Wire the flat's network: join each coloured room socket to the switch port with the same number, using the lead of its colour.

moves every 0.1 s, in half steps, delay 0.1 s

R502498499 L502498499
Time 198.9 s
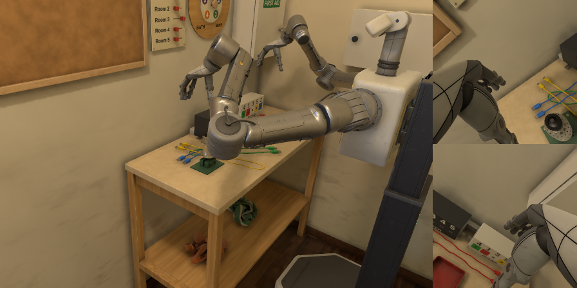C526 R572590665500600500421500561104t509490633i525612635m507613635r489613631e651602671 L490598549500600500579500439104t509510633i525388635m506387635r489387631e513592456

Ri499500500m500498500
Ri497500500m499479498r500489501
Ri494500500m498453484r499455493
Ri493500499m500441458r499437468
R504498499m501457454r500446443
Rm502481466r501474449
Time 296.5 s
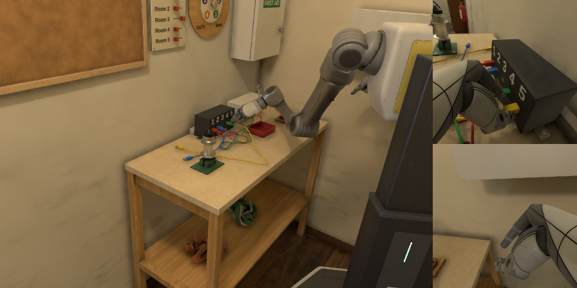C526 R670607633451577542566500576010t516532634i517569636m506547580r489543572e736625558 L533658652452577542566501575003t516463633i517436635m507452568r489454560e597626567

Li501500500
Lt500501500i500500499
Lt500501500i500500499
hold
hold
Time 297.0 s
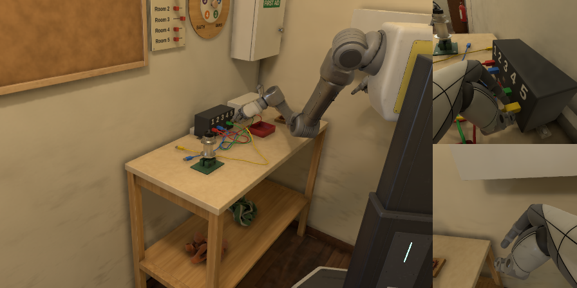C526 R671607632451576542566500575010t516532634i517569636m506547580r489543572e736625558 L534658652452577542566501575006t516465633i518434634m507452568r489454560e597626567

hold
Rt500499500i500501499 L511472491499510498500
L522446486498520497500
Ri500501500 L531430481498528497500t500501500m500500501r500500501
L538432484495536496500t499502501i499499501m500501506r500502505e494516459
L539440485495540496500t500503501i499497501m500502507r500501506e490514460
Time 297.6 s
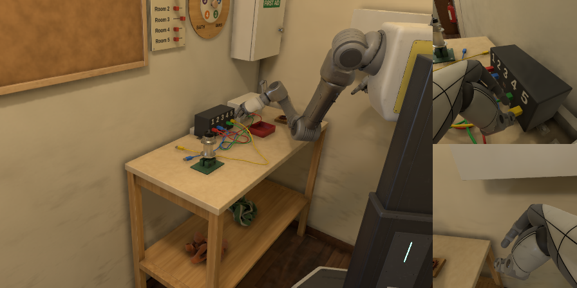C526 R671607632451576542566500576011t515531634i517570635m506547581r489543572e736625558 L539647650460579547577500564006t516465633i518434634m507452568r489454561e598630559

L537448489495540496500m500501504r500501506e489512466
L535454493493540498500m500502504r500501506
L536458495493540498500m500501504
L535460493493540498500r500501503e475504477
L535462493493540498500i500499500e463502478
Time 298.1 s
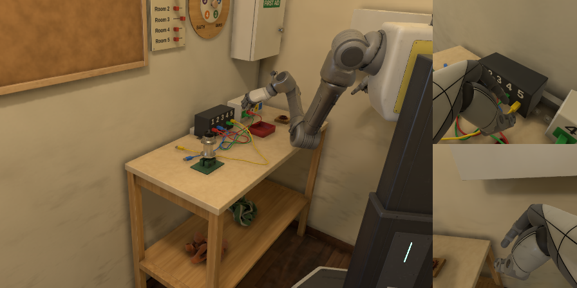C526 R671607633451577542566500576011t515531634i517570636m506547581r489543572e736625558 L549636648481583553594501533009t516468634i517431635m507455577r489456570e594632551

L534466494493540498500m499499502r500500501e465500481
L535468496493542498500
L536470498492542499500i499500500
L537470499493540500500m500499502
L536472500493540500500m500499501
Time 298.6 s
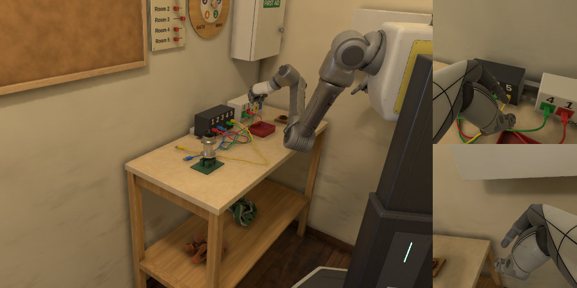C526 R671607633451576542566500576011t515531634i517570636m506547581r489543572e736625558 L558628647501586550600501497010t516468634i517430635m507454579r489456571e587632547

L534472499493540500500e470492497
L533474497493540500500e466490498
L534476499493540500500
L536476500494540502500
L538474501494542502500
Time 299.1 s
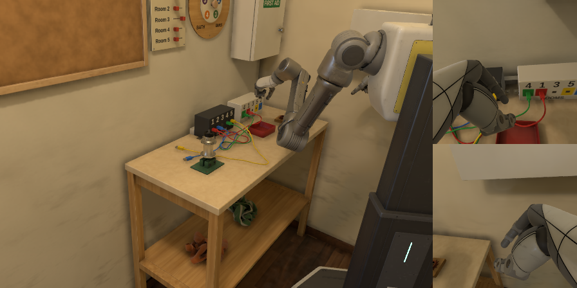C526 R670607632451576542566500576011t515531634i517570636m506547581r489543572e736625558 L568622647516590541593501463010t516468634i516430635m507453580r489456571e580630546

L536476500494542502500e458484507
L536476500494540502500e450478508
L536478500494540505500e454478510
L536478500494540505500
L537480502495540504500
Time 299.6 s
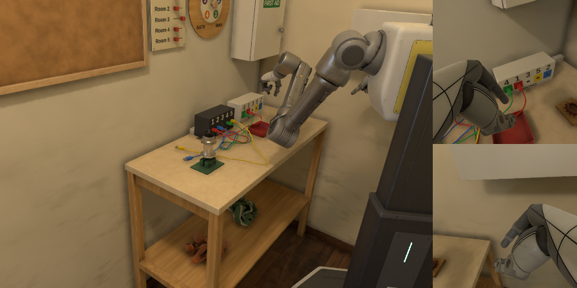C526 R670607633451576542566500576011t515531634i517570636m506547581r489543572e736625558 L577617648525593528574501432010t516468634i516430635m507453580r489456571e570626548

L537478502495540504500
L537480502496542505500
L534480502496540505500
L531484501498534504500
L526486501498526504500
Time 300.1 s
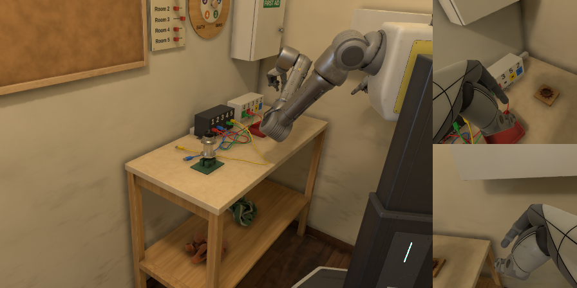C526 R671607633451576542566500575011t515531634i517570636m506547581r489543572e736625558 L586613648528595515546500411010t516468634i516430635m507453580r489456571e564621553

L514490499498514501500
L506494498
hold
hold
hold
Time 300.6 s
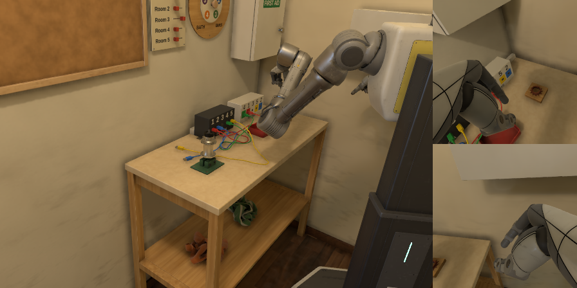C526 R671607632451576542566500575011t515531634i517570636m506547581r489543572e736625558 L589612648529595511538499407010t516468634i516430635m507453580r489456571e563620554

hold
hold
R502498496
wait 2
R503498498
hold
B498504505
B496510513
B493517524
B489524533
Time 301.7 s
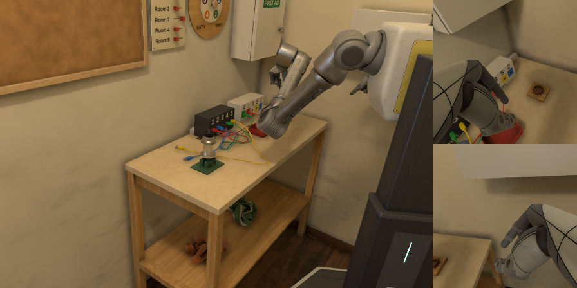C526 R666607632450576541564501577011t515531634i517570636m506547581r489543572e731625559 L584612646528595512540500408010t516468634i516430635m507453580r489456571e557620549

B485532543
B483538551
B480543560
B477548566
B474553573
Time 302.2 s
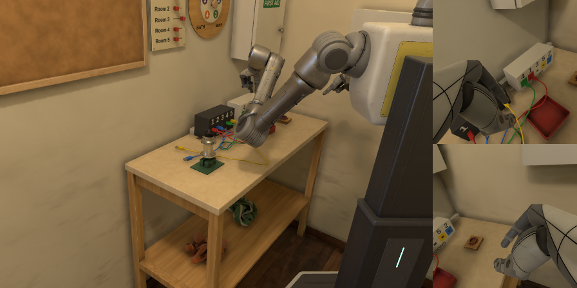C526 R623607622444576531549501587011t515531634i517570636m506547581r489543572e697625562 L539612622526595517555499417010t516468634i516430635m507453580r489456571e529620519

B473556577
B471558582
B470560585
B469562587
B469562587
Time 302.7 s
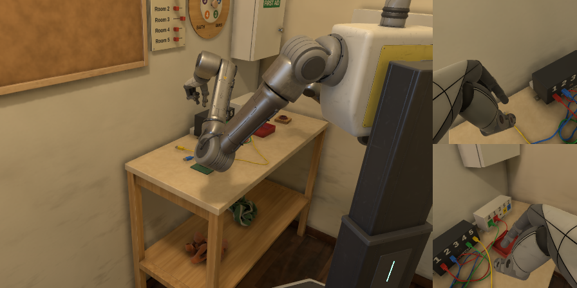C526 R559607591437577514523500597011t515531634i517570636m506547581r489543572e647625554 L479612567520595523577499436010t516468634i516430635m507453580r489456571e498620465

B469562586
B470560584
B471558581
B473554576
B475551571
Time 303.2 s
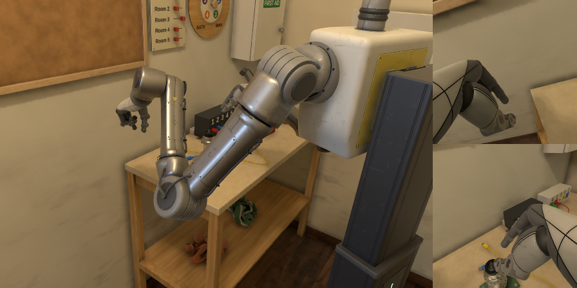C526 R505607541436577495493500600011t515531634i517570636m506547581r489543572e601625532 L435612494513595529592499461010t516468634i516430635m507453580r489456571e484620404

B478547564
B481541556
B483535549
B486529540
B490522530
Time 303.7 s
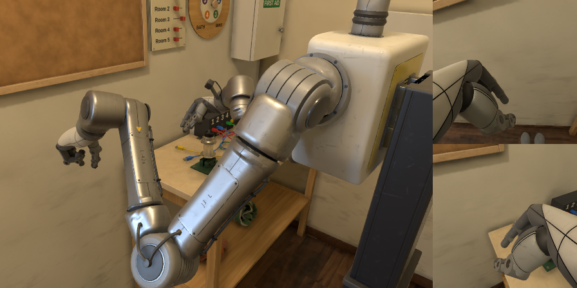C526 R477607497438577482473500596011t515531634i517570636m506547581r489543572e575625510 L419612437507595531598499481010t516468634i516430635m507453580r489456571e484620362

B494515520
B497507510
hold
hold
hold
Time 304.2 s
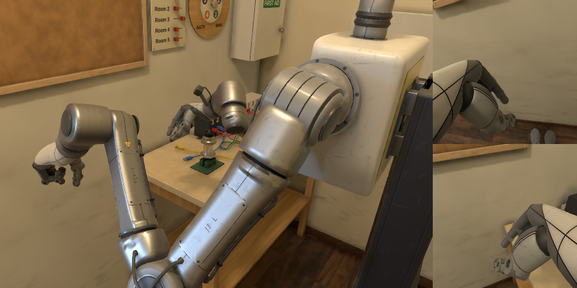C526 R472607487439577479468500595011t515531634i517570636m506547581r489543572e570625506 L417612424505595531599499486010t516468634i516430635m507453580r489456571e485620354

hold
hold
hold
hold
hold
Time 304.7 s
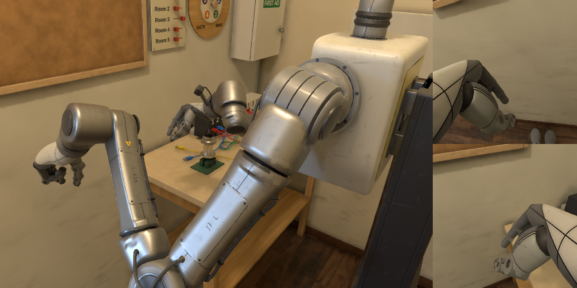C526 R472607486439577479468500595011t515531634i517570636m506547581r489543572e570625505 L417612423505595531599499486010t516468634i516430635m507453580r489456571e485620354

R505510524500506497500
R505522546502514496500
R505534572501520494500
R506542586502524493500e521500521
R506544596501526492500e519496525 L503498500
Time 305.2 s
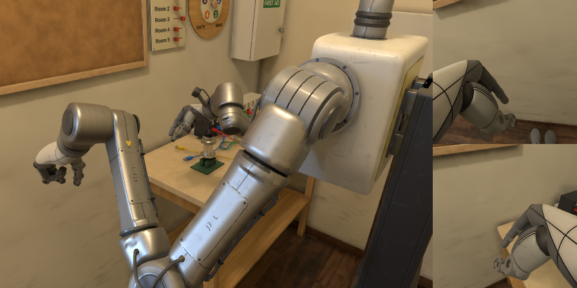C526 R473612497440579486478501597011t515531634i517570636m506547581r489543572e574625508 L417612424505595531599499486010t516468634i516430635m507453580r489456571e485620354

R507542598501528492500e514496525
R506540596501528492500e510494520
R506540596501528492500e506494521
R504538598501526492500
R505540599501526492500
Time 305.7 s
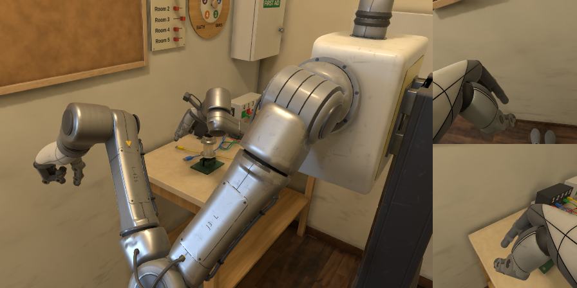C526 R473623523445583500501501600011t515531634i517570636m506547581r489543572e576624514 L417612424505595531599499486010t516468634i516430635m507453580r489456571e486620354

R504538600501528492500
R505538599501528492500e489484521
R504536598500526493500e484480525
R503536599500526493500
R503538599498528491500
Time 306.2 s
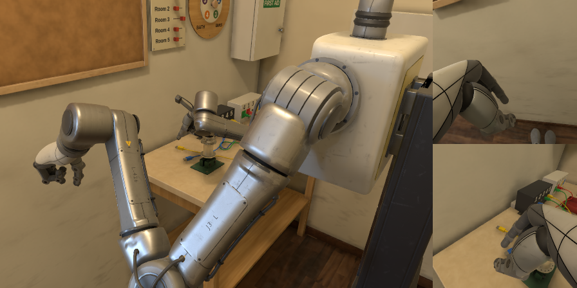C526 R474634549452587511524501597011t515531634i517570636m506547581r489543572e574620519 L417612424505595531599500486010t516468634i516430635m507453580r489456571e486620354

R503540599498528491500
R500542596497528492500
R499548594497528492500e459466519
R498556590497528492500
R496560581497526492500
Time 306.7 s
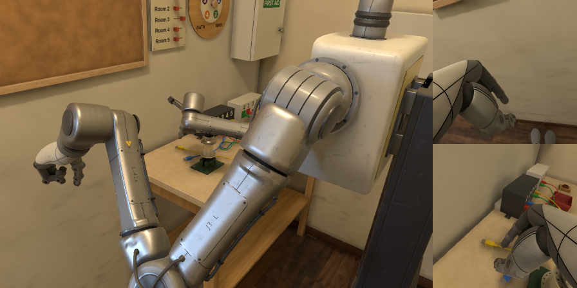C526 R474646574463591519547501588011t515531634i517570636m506547581r489543572e564613523 L417612424505595531599500486010t516468634i516430635m507453580r489456571e486620354

R495558556498522494500
R496550534499516496500
R498530514
R500508503500504500500
hold
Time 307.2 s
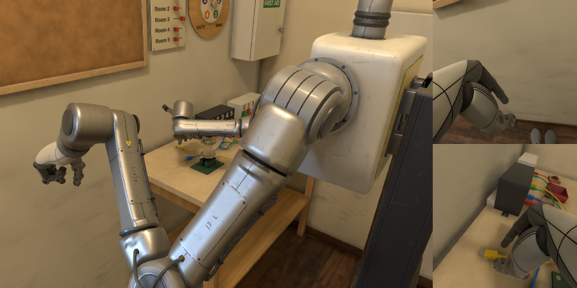C526 R473658585470593522559500580011t515531634i517570636m506547581r489543572e555608521 L417612424505595531599499486010t516468634i516430635m507453580r489456571e486620354

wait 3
R502498499
R502498499
hold
hold
R497506520
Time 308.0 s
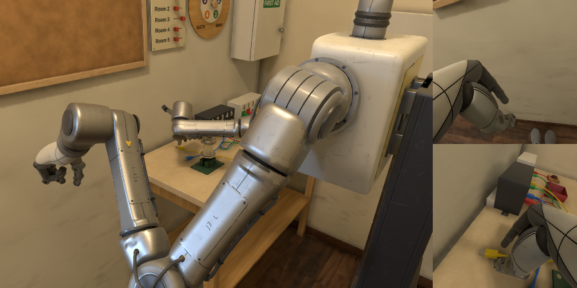C526 R472658585470593522560500580011t515531634i517570636m506547581r489543572e555608521 L417612424505595531599499486010t516468634i516430635m507453580r489456571e486620354

R495518536501500502500
R497532530
R501544512
R503538500
R504526499
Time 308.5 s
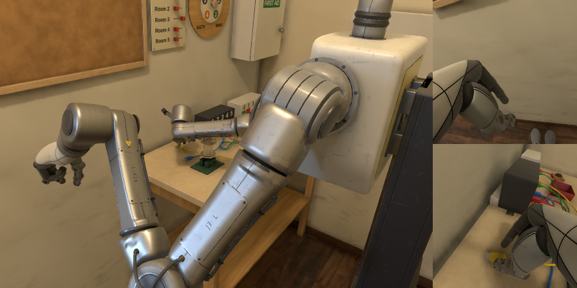C526 R471666590470593523560500580011t515531634i517570636m506547581r489543572e550604520 L417612424505595531599499486010t516468634i516430635m507453580r489456571e486620354

R504512499
hold
hold
Ri500498500
hold
Rt501508498i501490497m500500498r500500499
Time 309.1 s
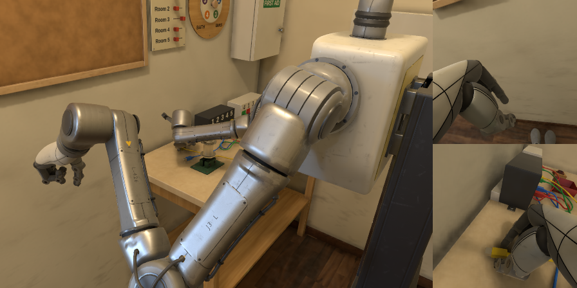C526 R471668590470593523560500580010t515531634i517569636m506547580r489543572e549604520 L417612424505595531599499486010t516468634i516430635m507453580r489456571e486620354

Rt502519495i503481494m500500496r500500497
Rt503526491i504475490
R502496499t502521492i503480492m500500497r500500497
Rt502525490i504476489m500500497r500500497
Rt504533484i506468483m500500497r500500497
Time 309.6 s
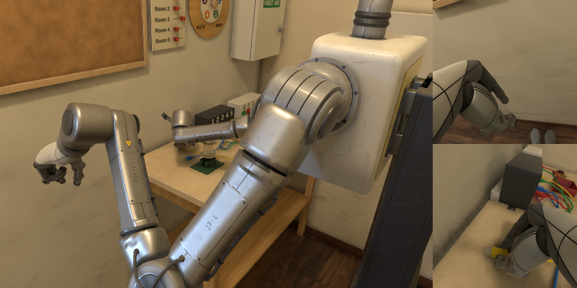C526 R471668590470593523560500580001t517537633i517563634m507547576r489543568e549604520 L417612424505595531599499486010t516468634i516430635m507453580r489456571e486620354

Rt504534483i507468482m500500497r500500497
Rt504534484i507468483m500500497r500501497
Rt503532485i506469484m500500497r500501497
Rt503530487i506471486m500500497r500501497
Rt502528488i505473487m500500497r500501497
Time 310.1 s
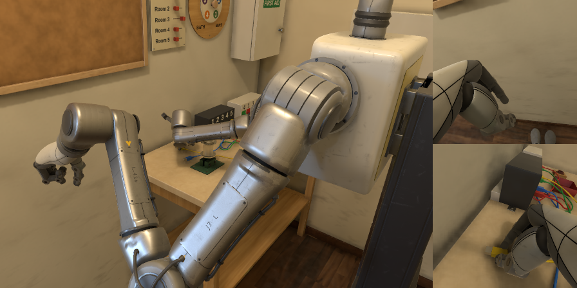C526 R471668590470593523560500580001t517538633i517563634m507547571r489544563e549604520 L417612424505595531599499486010t516468634i516430635m507453580r489456571e486620354

Rt502525490i505475489m500501497
Rt501522491i504477490r500501499
R506496498t501521492i504479491r500502499
Rt501520493i503480492
Rt501518494
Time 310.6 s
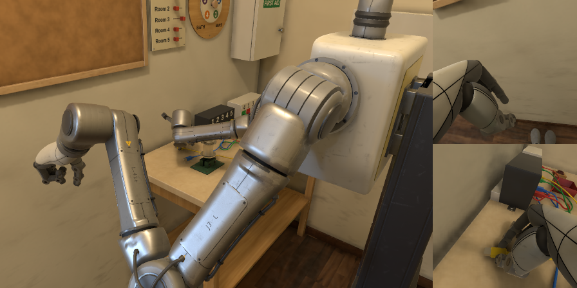C526 R471668590470592523560500580002t517538633i520563635m507548568r489547560e549605520 L417612424505595531599499486010t516468634i516430635m507453580r489456571e486620354

Rt501519493i501481492
Rt501519493
Rt501519493i503483493
R508486497t502527488i504474487
R515462493t504533485i506469483
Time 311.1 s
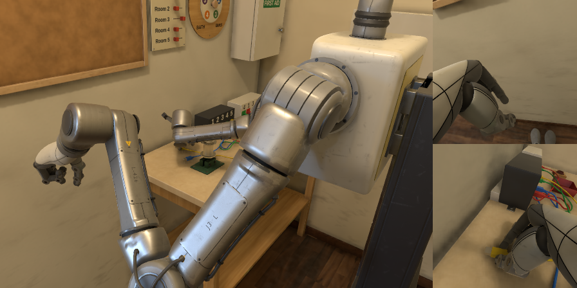C526 R472667590470593523560500580002t516537633i518563634m507548568r489547560e550605520 L417612424505595531599499486010t516468634i516430635m507453580r489456571e486620354

R530436493t504534484i506467483
R546416495t504535483i506466482e560522532
R564412501t504535483i507467482
R577418509t503533484i506468483
R586432517t503531486i505470485
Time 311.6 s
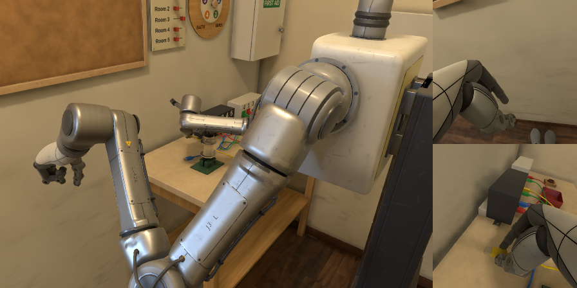C526 R484649589469592523560500580001t517538633i518562634m507548568r489547560e566612527 L417612424505595531599499486010t516468634i516430635m507453580r489456571e486620354

R594444524t503529487i505472486
R599456530t504535483i507466481
R602466535t504537482i506465480e580506529
R604476537t505538481i507463479e583504527
R603484539t505538481e583502522
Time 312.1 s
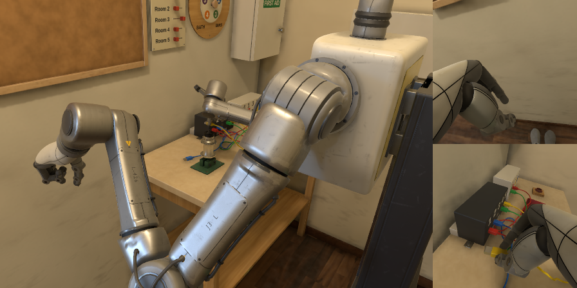C526 R508638597469592523560500580001t517538633i518562635m507548568r489547560e588615533 L417612424505595531599499486010t516468634i516430635m507453580r489456571e486620354

R594490537t504538481
R577492532t504537481
R550496520t504536482i507464480
R524498509t504536483
Rt504535483i507465481
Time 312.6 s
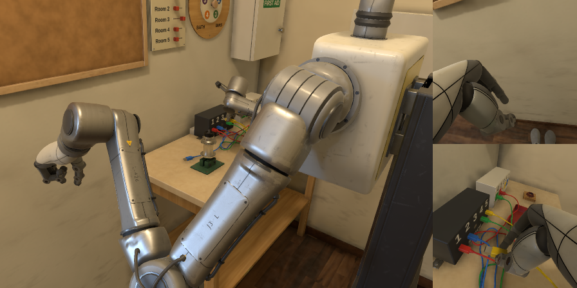C526 R525637604469592523560500580001t517538633i518562635m507548568r489547560e601616535 L417612424505595531599500486010t516468634i516430635m507453580r489456571e486620354

Rt504535483
Rt504534484i507466482
Rt504534484
Rt503534484
R500498497t503533485
Rt503533485i507467483
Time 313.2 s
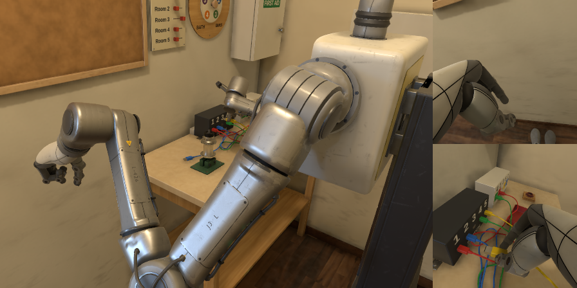C526 R525637604470593523560500580001t517538633i517563635m507548568r489547560e601616535 L417612424505595531599500486010t516468634i516430635m507453580r489456571e486620354

Rt503533485
Rt503533485i506468483
Rt503532486i506468484
Rt503531486i506469484
Rt503531486 B500494500
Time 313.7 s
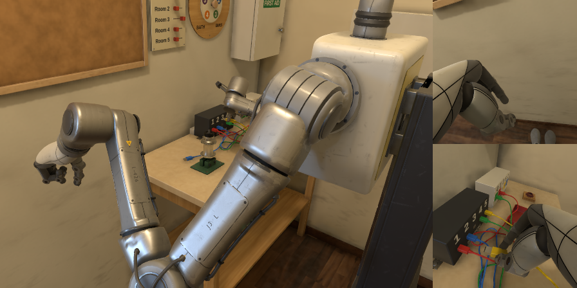C526 R524637604470593523560500580001t517538633i518562635m507548568r489547560e601616535 L417612424505595531599500486010t516468634i516430635m507453580r489456571e486620354

Rt502531486 B500482500
Rt503531486 B499468501
Rt503531486 B499457501
R509504508t503531486 B499447501
Rt503531486 B499439500
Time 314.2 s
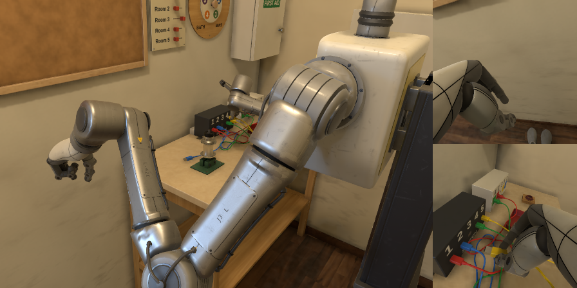C526 R532637614470593523560500580001t517538633i518562635m507548568r489547560e611616549 L425612434505595531599499486010t516468634i516430635m507453580r489456571e496620367

Rt503531486 B499434501
Rt503531486 B499433501
Rt503531486 B499433501
Rt503531486 B499436501
Rt503531486 B499442501
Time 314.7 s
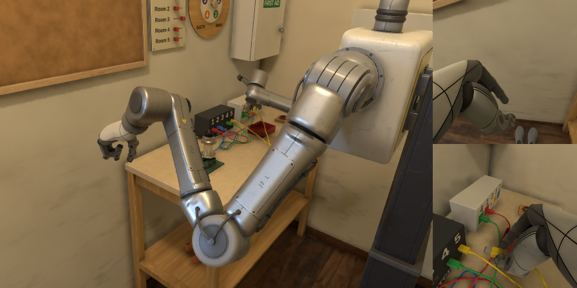C526 R552637641470593523560500580001t517538633i518562635m507548568r489547560e631616576 L446612461505595531599500486010t516468634i516430635m507453580r489456571e516620393

Rt503531486 B500452501
Rt503531486 B500462500
Rt503531486 B500474500
Rt503531486 B499487500
Rt502531486
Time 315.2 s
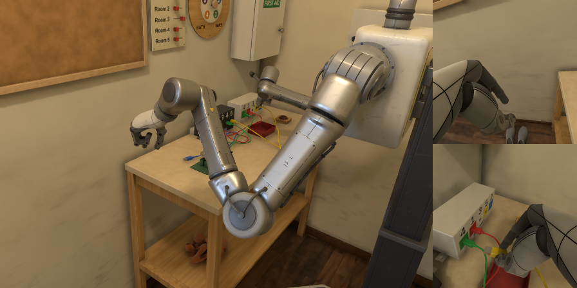C526 R564637658469593522559500580001t517538633i518562635m507548568r489547560e641616590 L458612478504595530599500487010t516468634i516430635m507453580r489456571e527620407

Rt502531486
Rt502531486
Rt502531486
Rt502531486
Rt502531486
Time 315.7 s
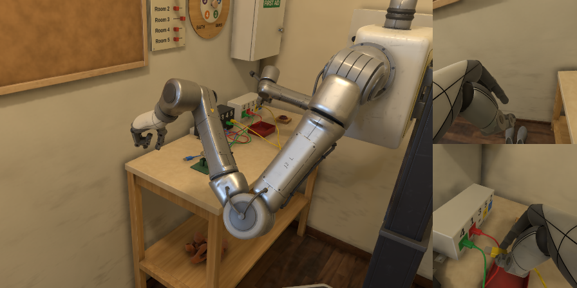C526 R564637657470593523560500580001t517538633i518562635m507548568r489547560e641616589 L458612477505595531599499487010t516468634i516430635m507453580r489456571e527620407

Rt502531486
Rt502531486
Rt502531486
Rt502531486
R506502508t502531486
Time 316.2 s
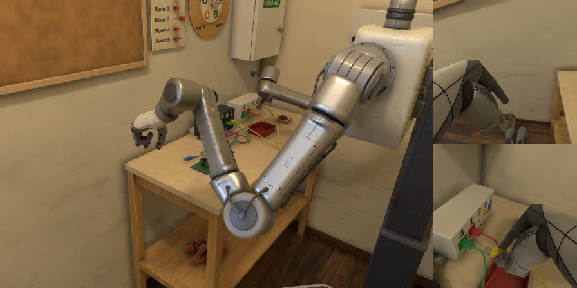C526 R564637657470593523560500580001t517538633i518562635m507548568r489547560e641616589 L458612477505595531599500487010t516468634i516430635m507453580r489456571e527620407

R513510527t502531486
R525518549t502531486
R538522569t502531486
R549524581500500500500t502531486e522478526
R558522586t502531486e526476528
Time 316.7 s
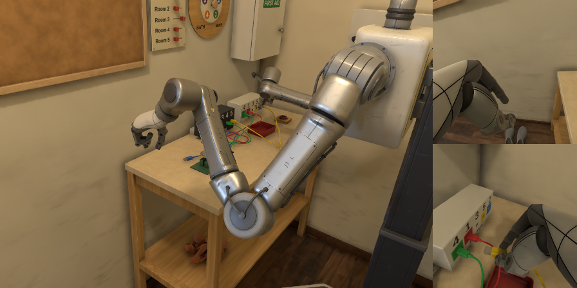C526 R569641669470593522559500580001t517538633i518562635m507548568r489547560e645613593 L458612477505595531599500487010t516468634i516430635m507453580r489456571e527620407

R563520585t502531486e525476526
R559522583t502531486e515476523
R544528584t502531486e497474525
R519540584t502531486
R495550572t502531486
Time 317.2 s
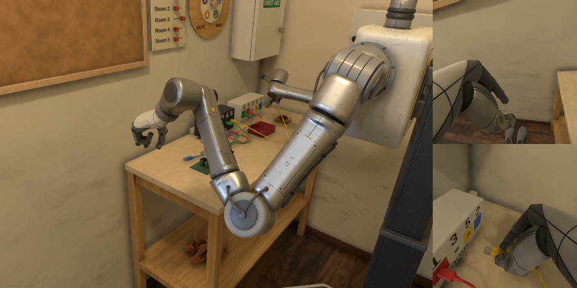C526 R582649691470593522559500580001t517538633i518562635m507548568r489547560e646607599 L458612477505595531599500487010t516468634i516430635m507453580r489456571e527620407

R477546553t502531486
R475532529t502531486
R484512512t502531486
Rt502531486
Rt502531486
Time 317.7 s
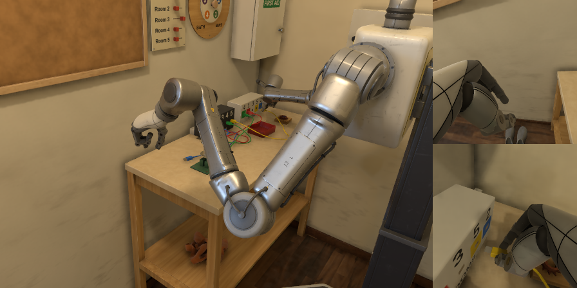C526 R578658701470593522559500580001t517538633i518562635m507548568r489547560e635604601 L458612477505595531599499487010t516468634i516430635m507453580r489456571e527620407

Rt502531486
Rt502531486
Rt502531486
Rt502531486
Rt502531486
